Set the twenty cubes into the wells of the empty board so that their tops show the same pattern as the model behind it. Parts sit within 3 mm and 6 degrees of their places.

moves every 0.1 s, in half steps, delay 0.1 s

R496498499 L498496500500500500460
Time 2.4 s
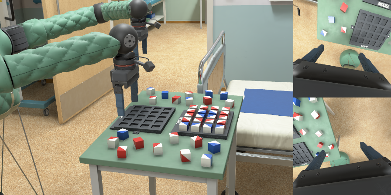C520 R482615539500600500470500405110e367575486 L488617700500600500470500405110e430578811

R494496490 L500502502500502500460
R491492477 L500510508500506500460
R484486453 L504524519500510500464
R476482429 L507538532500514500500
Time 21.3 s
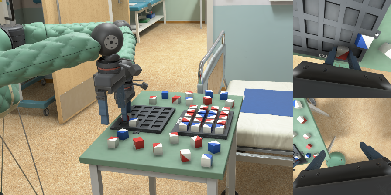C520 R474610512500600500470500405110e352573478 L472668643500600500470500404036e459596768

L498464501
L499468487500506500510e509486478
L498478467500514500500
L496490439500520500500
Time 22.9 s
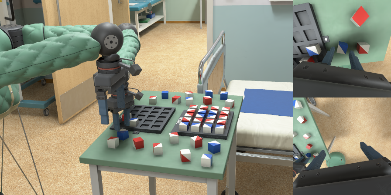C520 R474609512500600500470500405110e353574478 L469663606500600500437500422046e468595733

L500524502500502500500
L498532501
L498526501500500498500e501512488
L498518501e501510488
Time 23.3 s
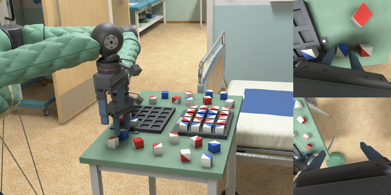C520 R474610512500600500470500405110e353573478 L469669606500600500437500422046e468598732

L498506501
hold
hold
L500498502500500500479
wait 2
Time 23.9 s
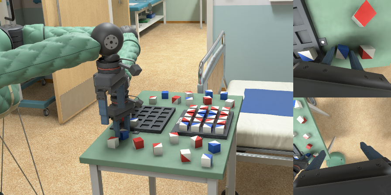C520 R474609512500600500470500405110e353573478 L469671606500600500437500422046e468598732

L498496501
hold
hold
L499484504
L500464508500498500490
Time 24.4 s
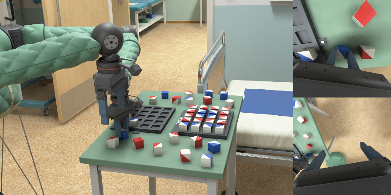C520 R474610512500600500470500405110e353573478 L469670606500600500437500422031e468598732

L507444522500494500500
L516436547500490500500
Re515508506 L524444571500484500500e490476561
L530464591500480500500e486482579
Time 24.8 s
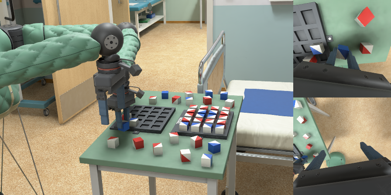C520 R474610512500600500470500405110e353574478 L472659613500600500441500419031e467592742

L535482598500480500500e482494584
L536492601500480502500e479504583
L536494601500482502500
L534496600500482500500
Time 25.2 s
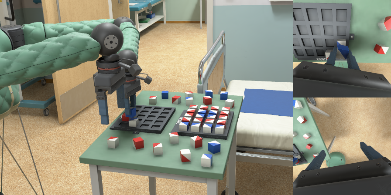C520 R474609512500600500470500405110e353574478 L479656633500600500454500411031e462590762

L532504600500480500500
L533512596500480500500e472506567
L531522589502484500500
L523528569502490500500
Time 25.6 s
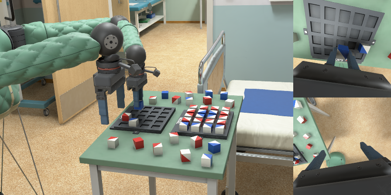C520 R473610512500600500470500405110e353575478 L487658654500600500467500406031e454591778

L514530544500494500500
L508526520
L503516507
L498506501
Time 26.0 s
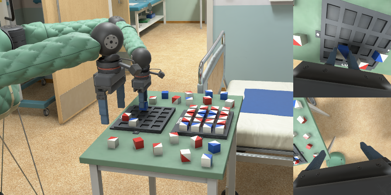C520 R474609512500600500470500405110e353575478 L490664662500600500470500404031e452594783

hold
L498498500
hold
L498498501
hold
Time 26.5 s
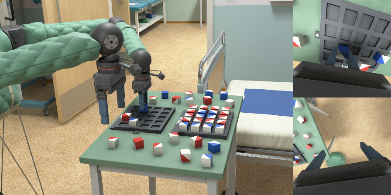C520 R474609512500600500470500405110e353575478 L490665662500600500470500404031e452595783

hold
hold
L498498500
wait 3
L500500500
L500504498502500499500
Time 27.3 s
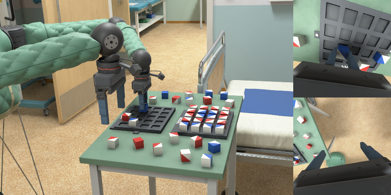C520 R474609512500600500470500405110e353575478 L490665662500600500470500404031e452595782

L498510500
L498512501
L500510502
L500512502
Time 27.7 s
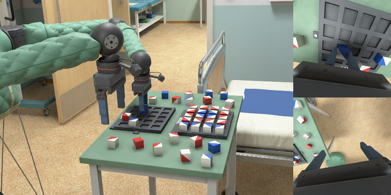C520 R474609512500600500470500405110e353575478 L490667662500600501470501405031e452595782

hold
hold
L500500502
L500490502
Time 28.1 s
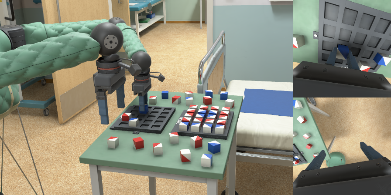C520 R474609512500600500470500405110e353575478 L490667662500600500470500405031e453596782

L500486502
L498486501
hold
hold
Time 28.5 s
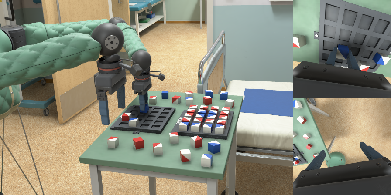C520 R474609512500600500470500405110e353575478 L490665662500600501470501405031e453595782

hold
hold
hold
L497500503
L499504506500500502500
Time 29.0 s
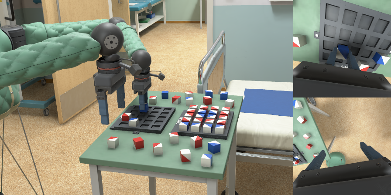C520 R474610512500600500470500405110e353575478 L490665662500600501470501405031e452595782

L499510504e503506495
L500514502e504508491
L498512501e507506489
L498506501
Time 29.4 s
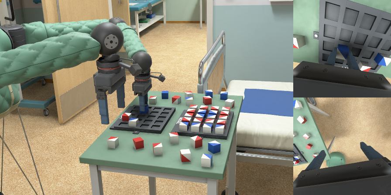C520 R474609512500600500470500405110e353574478 L490668662499600501470500404031e452595782

hold
hold
L498498501
hold
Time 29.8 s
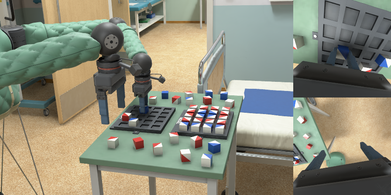C520 R474609512500600500470500405110e353575478 L490669662499600501470501404031e452595782

L500498502498500500510
L500498502498500500505
hold
hold
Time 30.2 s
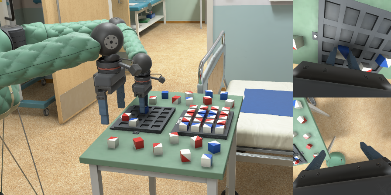C520 R474609512500600500470500405110e353575478 L490669662499600500470500404036e452596782

L498494500
L498484500
L498472501
L499466504
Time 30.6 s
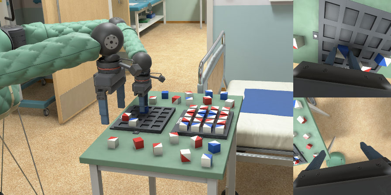C520 R474610512500600500470500405110e353575478 L490666662500600500470500404036e452595782

L500464508500500500510
L505474524500498500500
L512484546500496500500
L518494572500496500500e477496538
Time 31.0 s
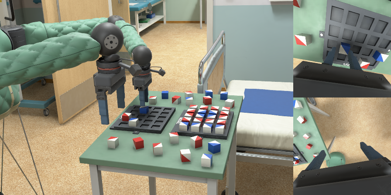C520 R474610512500600500470500405110e353575478 L491661667500600500472500404046e450593787

L524496590500496500500
L527500597500496500500
L524506598500496500500
L521506585500496498500
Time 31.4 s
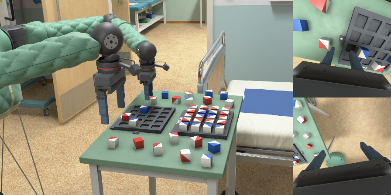C520 R474609512500600500470500405110e353574478 L497661687499600500474500403046e441593800

L519506570500496498500e474500533
L511504542
L504500517500498500500
hold
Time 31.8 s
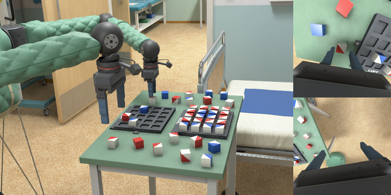C520 R474609512500600500470500405110e353574478 L500663697500600500476500403046e436593806

L500496502
hold
hold
L496512499
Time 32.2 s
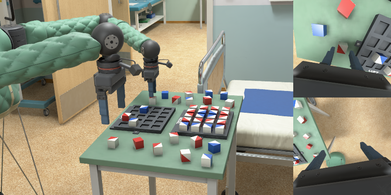C520 R474609512500600500470500405110e353574478 L500663697500600500477500403046e435593806

L498526501
L498532501
L498526500
L498516500
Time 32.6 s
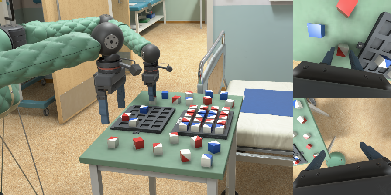C520 R474609512500600500470500405110e353574478 L500669697500600500477500403046e436595806

L498506500
L498500500
L498498500500500500479
hold
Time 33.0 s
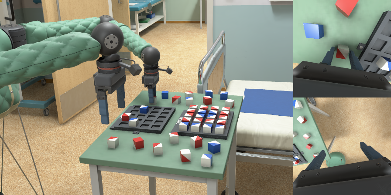C520 R474609512500600500470500405110e353574478 L500670697500600500477500403040e436596805

hold
hold
L498494500
L496476499
L490456491500502500490
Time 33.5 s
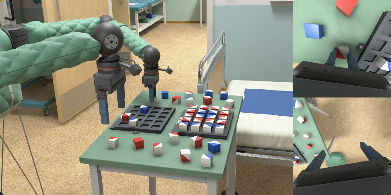C520 R474609512500600500470500405110e353574478 L499669697500600500477500403031e436595806

L473444473500504500500
L456444453500506500500e522480474
L440462433500506500500
L433490425500506500500
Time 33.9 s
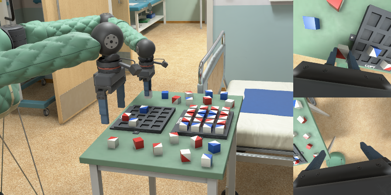C520 R474609512500600500470500405110e353574478 L491659688500600500473500404031e438591803

L440514433500506500500
L458524453
L477522476
L490518491
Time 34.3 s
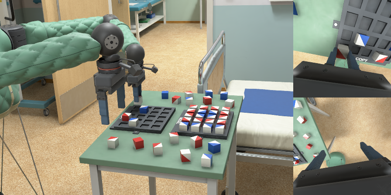C520 R474610512500600500470500405110e353574478 L482663677500600500471500404031e443594797

L496510499
L498504501
L500500502
hold
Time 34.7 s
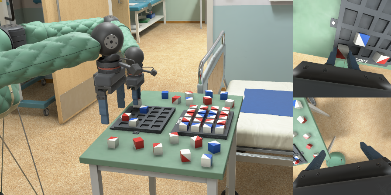C520 R474609512500600500470500405110e353574478 L482665677500600500471500404031e443595797

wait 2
L500500502
L500502502e506500491
L500508502e509500490
L498512501
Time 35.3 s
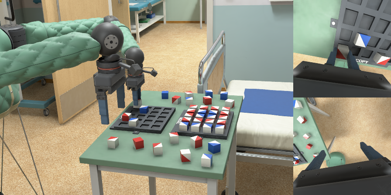C520 R474609512500600500470500405110e353574478 L482666677500600500471500404031e443594797

L498512500
L500504500
L498502501
hold
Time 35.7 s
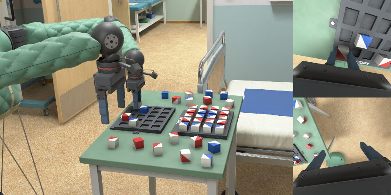C520 R474609512500600500470500405110e353575478 L482668677500600500471500404031e443595797

hold
L498498501500500500510
L498498501500500500505
hold
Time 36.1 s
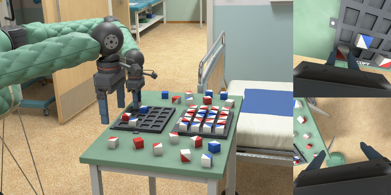C520 R474609512500600500470500405110e353575478 L482668677500600500471500404040e443595797

hold
L500494500
L500484500
L498472500
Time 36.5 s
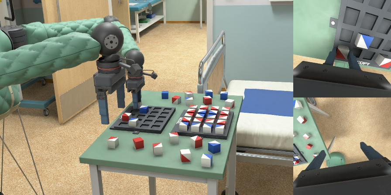C520 R474609512500600500470500405110e353575478 L482668677500600500471500404036e443595797

L498462501
L503460503500498500510
L520468511500492500500
L540482522500484500500
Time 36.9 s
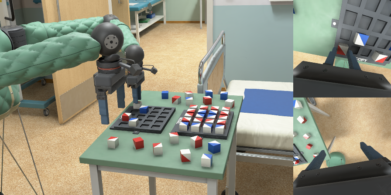C520 R474609512500600500470500405110e353575478 L483661677500600500472500404041e443593797

L564494535500476500500
L580498543500474500500e505496495
L588498547500472500500
L588496545500472500500
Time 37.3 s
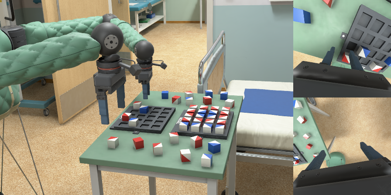C520 R474609512500600500470500405110e353575478 L498660685500600500489500401046e442592798

L590496546500472498500
L590496546500474498500
L590496548500474498500
L588498545500474498500e518500475
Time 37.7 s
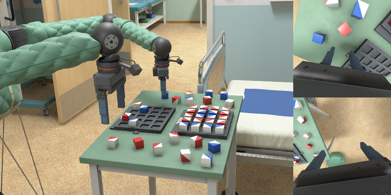C520 R474609512500600500470500405110e353575478 L517660695499600500509500400046e443593797

L588502545500472498500
L586504545500472498500
L577510541500474500500
L561510531500478500500
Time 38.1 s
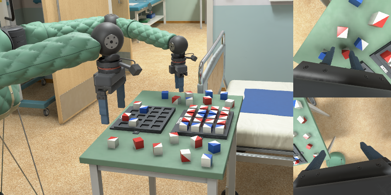C520 R474609512500600500470500405110e353575478 L536661705500600500529500404046e446593793

L537506519500486498500
L515500508
L502496500
hold
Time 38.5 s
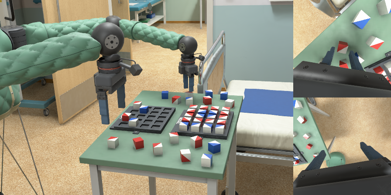C520 R474609512500600500470500405110e353575478 L544663708500600500537500407046e447594791

hold
L498498500
L498500500
L498510500
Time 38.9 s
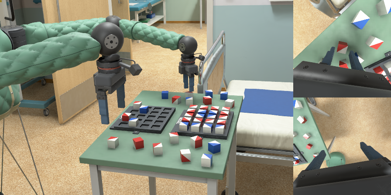C520 R474609512500600500470500405110e353575478 L544663708500600500537500407046e447594791

L500522500
L500530502e510512482
L498528501
L498516500
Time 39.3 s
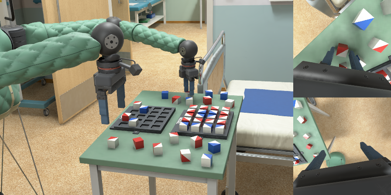C520 R474609512500600500470500405110e353574478 L544669708500600500537500407046e447595790

L498508500
hold
hold
L496496499500500500479
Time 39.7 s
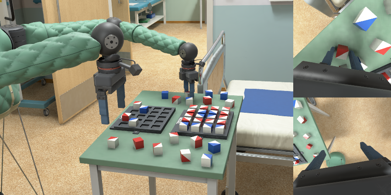C520 R474609512500600500470500405110e353574478 L544670708500600500537500407046e447596790

hold
hold
hold
L498494500
L497474497500502500500
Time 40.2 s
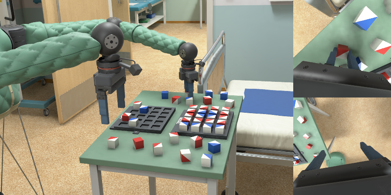C520 R474609512500600500470500405110e353574478 L544670708500600500537500407031e447596790

L494452492500506500490
L483438477500516500500
L469438458500524500500
Re517504508 L456454441500530500500e516486475
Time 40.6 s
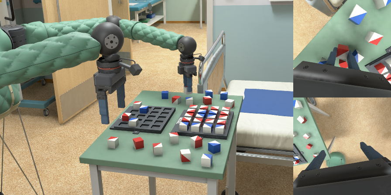C520 R474609512500600500470500405110e353574478 L540659703500600500527500404031e447593790

L451474429500534500500e519492470
L449488427500534500500e520502468
L447492426500534500500e520502466
L449496429500534500500e524504460
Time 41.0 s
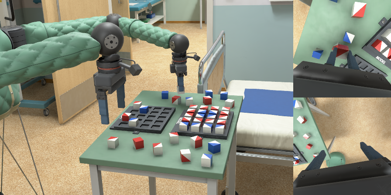C520 R474609512500600500470500405110e353574478 L530656688500600500502500400031e450591787

L449498427500534500500e524506458
L447506426500534502500e525510456
L450514431500532502500e525510456
L460524443500524500500
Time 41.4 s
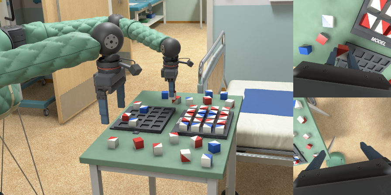C520 R474609512500600500470500405110e353574478 L520658672500600500477500403031e453591780

L470530460500514500500
L482528479498506500500
L493522494
L498510501
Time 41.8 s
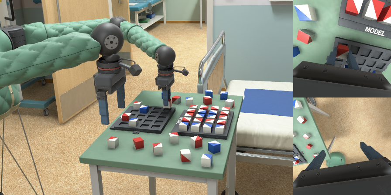C520 R474610512500600500470500405110e353574478 L516664666500600500471500404031e455594778

L498502501500500500500
hold
L500498502
hold
hold
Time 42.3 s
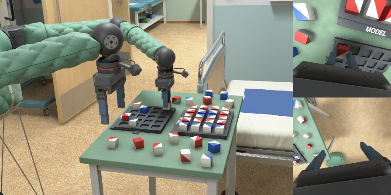C520 R474609512500600500470500405110e352574478 L516665666500600500471500404031e455594777

L500500502
L500504502501500502500
L500508502
L498512501500500500500
L498510501
